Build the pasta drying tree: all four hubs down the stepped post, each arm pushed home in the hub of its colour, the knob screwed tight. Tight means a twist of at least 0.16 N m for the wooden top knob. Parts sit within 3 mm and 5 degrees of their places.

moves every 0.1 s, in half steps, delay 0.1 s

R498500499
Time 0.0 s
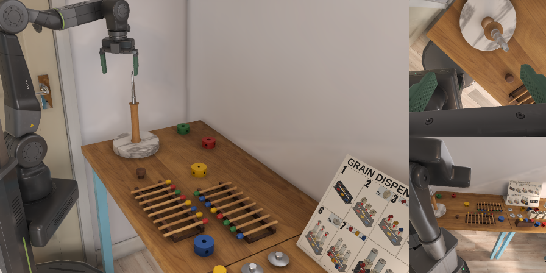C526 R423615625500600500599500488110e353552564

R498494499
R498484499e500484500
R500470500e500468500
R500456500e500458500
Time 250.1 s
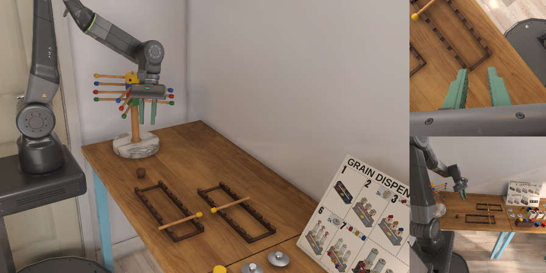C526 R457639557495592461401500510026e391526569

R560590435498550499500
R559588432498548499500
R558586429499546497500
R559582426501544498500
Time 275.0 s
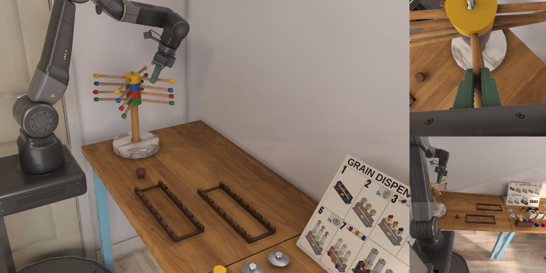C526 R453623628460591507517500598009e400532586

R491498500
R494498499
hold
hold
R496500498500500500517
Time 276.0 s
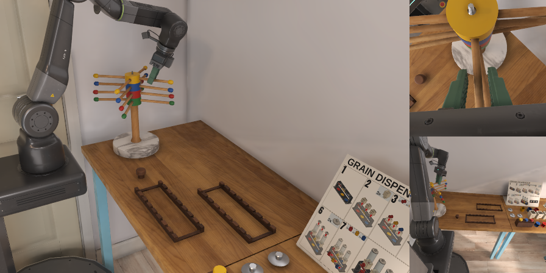C526 R451623628460591507518500598026e399532585

hold
R499498497
hold
hold
R498498499
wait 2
R503488497
R511474494
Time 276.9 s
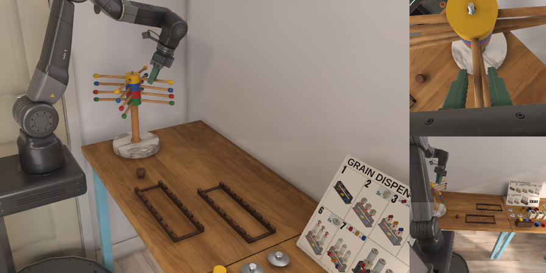C526 R451623628460591507518500598026e399532585

R524454486
R533442471501502498500
R535452441499504497500
R530474413500504496530
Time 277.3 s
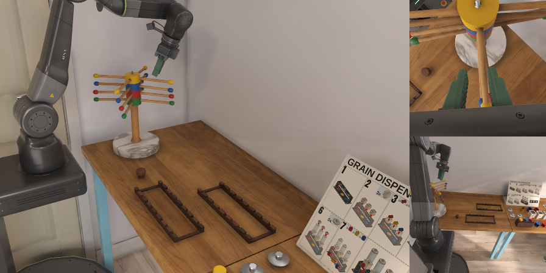C526 R458613624461592507519500598026e399531583

R520510395501506494500
R509542390499506493500
R498574401497506492500
R488596414497506492500
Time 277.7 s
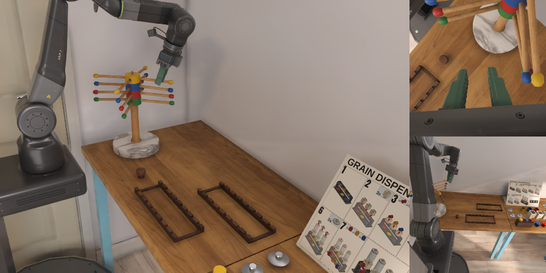C526 R462618602465593509523499597036e398529576

R482610428497504492500
R477616439495502491500
R474618449495500491500
R472620455497500492500
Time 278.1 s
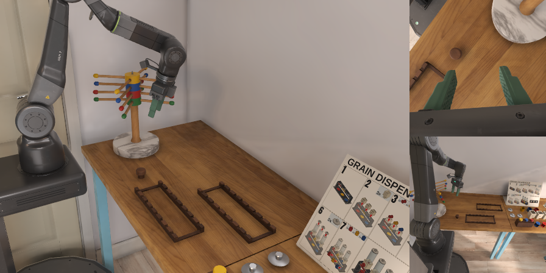C526 R458642587471595508526500597056e401530573

R471620457499500493500
R470616458499498493500
R476602461498498495500
R481584465498498495500
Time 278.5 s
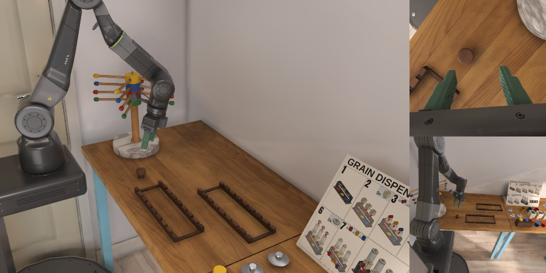C526 R452668578475597506525500597056e411534574

R485558474
R489534484
R494514493
hold
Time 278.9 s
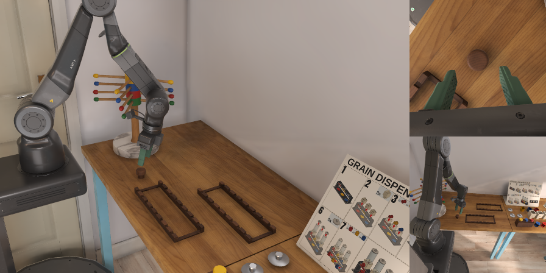C526 R449679573476597506524500597056e421540574

hold
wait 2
R499500502
hold
R499498502
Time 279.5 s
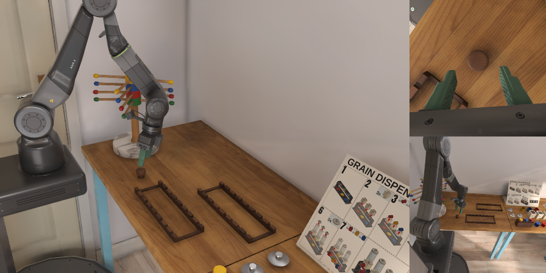C526 R450680573476597506524500597056e421540575

hold
hold
hold
R493514501
R488530501
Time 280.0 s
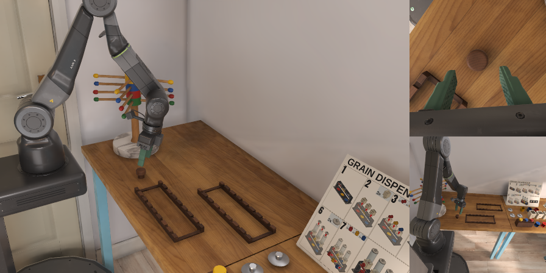C526 R450680573476597506524500597056e421540575

R483550503
R481562504
R483552503
R488532501
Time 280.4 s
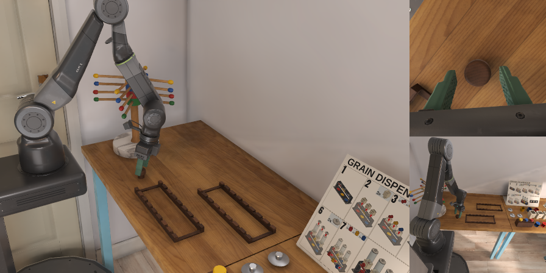C526 R446691574476597506524500597056e429546578

R493514501
hold
hold
hold
R498498499500498500474
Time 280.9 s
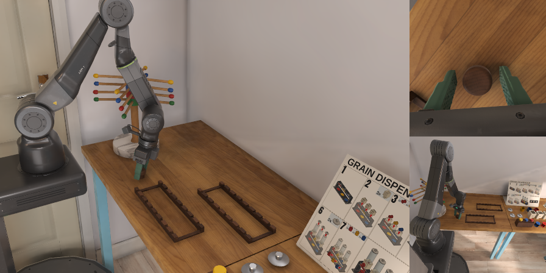C526 R445694574476597506524500597056e432549579

hold
hold
hold
hold
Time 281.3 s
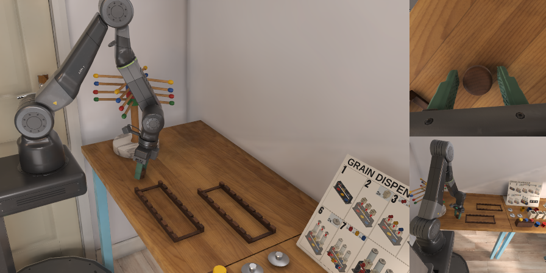C526 R445694574476597505523500597039e432549579

hold
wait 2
R498488499
R498470499
R497444503
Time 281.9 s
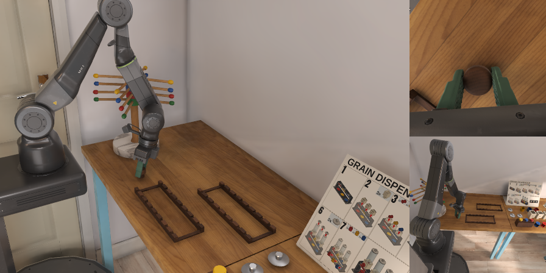C526 R446692574476597505523500597035e431548579

R497422507
R496398520500496500500
R494384532500492500500
R496378538500490500500
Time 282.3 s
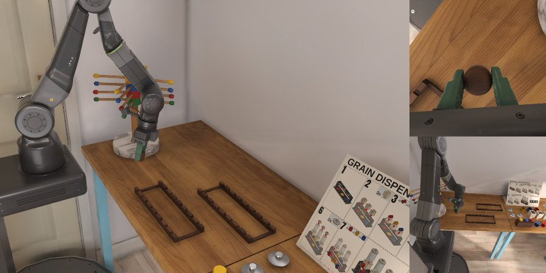C526 R445674577477597505521500598035e416537576

R503376538500490500500
R508374536500488500500
R509374535501488503500
R507376538501488503500
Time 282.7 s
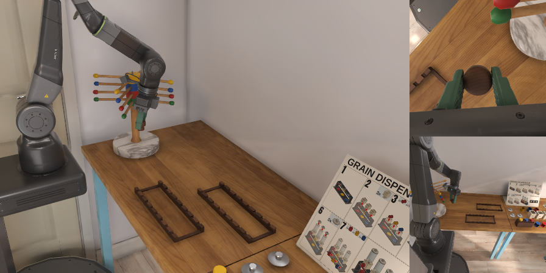C526 R446647585477597503513500599035e394528572

R505378544501490503500
R497384556499490502500
R488392567499490502500
R478408584502490501500
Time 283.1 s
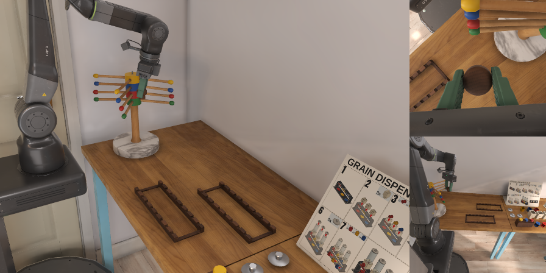C526 R446621595476597501505501600035e382525568

R467424599502492501500
R458446608502494501500
R455466611502494501500
R457486601
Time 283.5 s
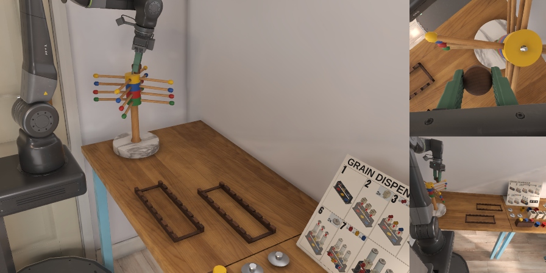C526 R439606616476597500500500600035e377524569

R463502584500498500500
R477514551
R490520522
R498514505502500501500
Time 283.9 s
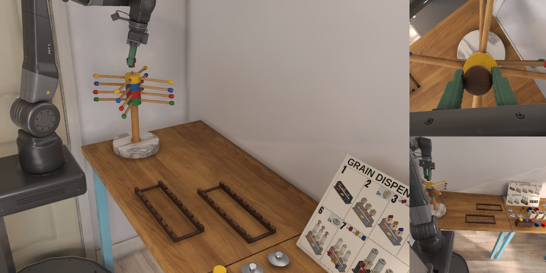C526 R432607631476597499498501600035e377525574

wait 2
R499500497
hold
R499500497
R499502497
hold
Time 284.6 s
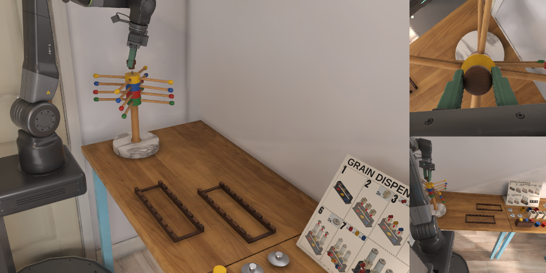C526 R432608631476597499498500600035e378525575

hold
R501498498
hold
R498502499
R498506499
R498510499
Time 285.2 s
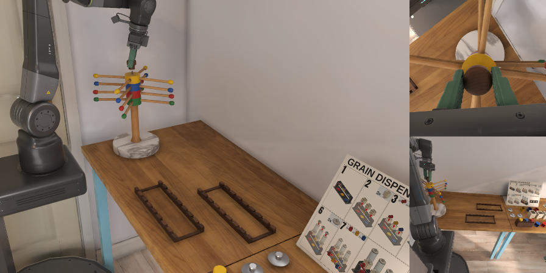C526 R432609631476597499498500600035e378525575

R500510500
R500508500
R498508499
R499512497
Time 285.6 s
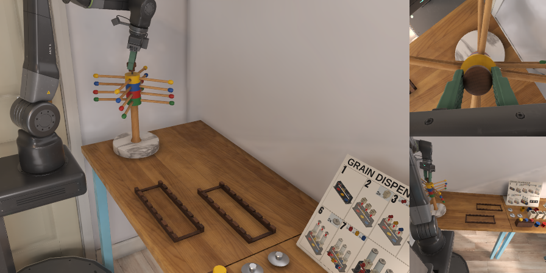C526 R432611631476597499498500600035e378525575

R500500500
hold
R500498500
R499498497
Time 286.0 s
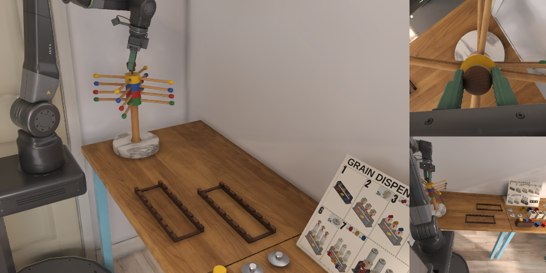C526 R432611632476597499498500600035e378525575

hold
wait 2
R498500499
R499502497
R499502497
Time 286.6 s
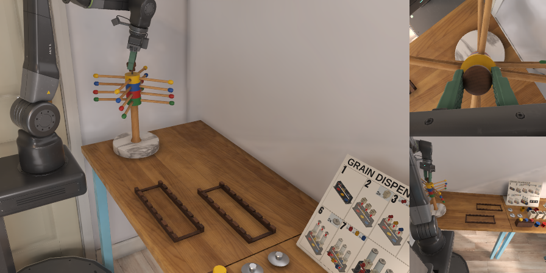C526 R432611631476597499498500600035e378525575

R498502499
R498504499
hold
R501504498
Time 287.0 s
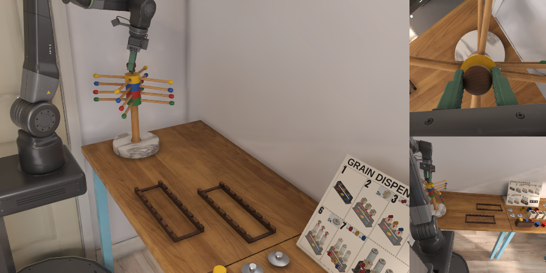C526 R432612631476597499498500600035e378525575

hold
R498502499
R498502499
R498504499
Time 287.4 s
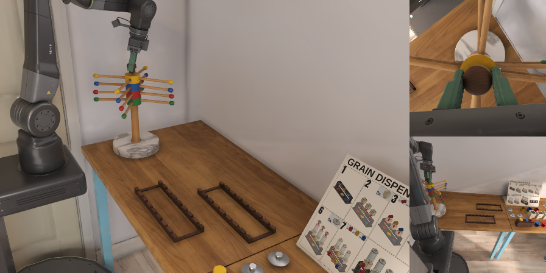C526 R432612631476597499498500600035e379525576

hold
R498504499
hold
hold
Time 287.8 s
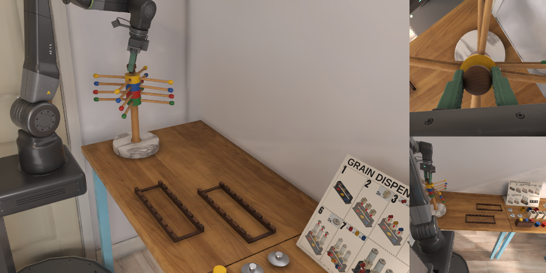C526 R432613631476597499498500600035e379525576

R499502497
R496502498
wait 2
R496504500
R497502501
hold
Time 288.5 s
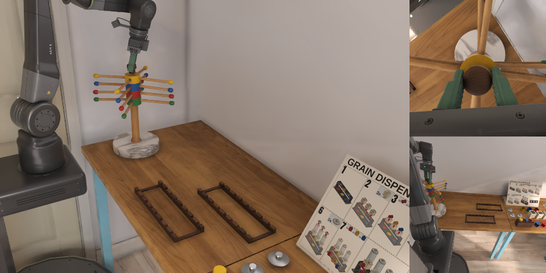C526 R432613631476597499498500600035e379525576

hold
R500504500
R499504497
R499502497
R498502499
